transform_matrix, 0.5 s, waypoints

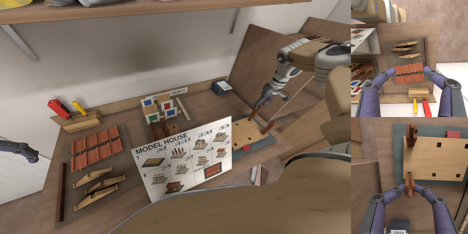R 357 -650 164, 0 0 -100, 0 100 0, 14, tips 0 -15 145, 0 16 146. L 308 294 367, 0 0 -100, -1 100 0, 60, tips 0 38 146, 0 -38 147. Base. Head -21 50. Camera 87 -30 645, 60 -23 -77, -36 -93 0
right matrix: -1.000 0.002 -0.005 0.357 0.002 1.000 0.004 -0.650 0.005 0.004 -1.000 0.164; gripper: 0.014; thumb: 0.000 -0.015 0.145; index: 0.000 0.016 0.146
left matrix: -1.000 -0.007 0.002 0.308 -0.007 1.000 -0.002 0.294 -0.002 -0.002 -1.000 0.367; gripper: 0.060; thumb: 0.000 0.038 0.146; index: 0.000 -0.038 0.147
base: 0.000 0.000 0.000
head: -0.370 0.873

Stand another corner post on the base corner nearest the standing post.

right matrix: -1.000 -0.006 -0.004 0.355 -0.006 1.000 0.011 -0.651 0.004 0.011 -1.000 0.144; gripper: 0.000; thumb: 0.000 0.011 0.131; index: 0.000 -0.024 0.122
left matrix: -1.000 -0.007 0.003 0.307 -0.007 1.000 -0.003 0.294 -0.003 -0.003 -1.000 0.367; thumb: 0.000 0.038 0.147
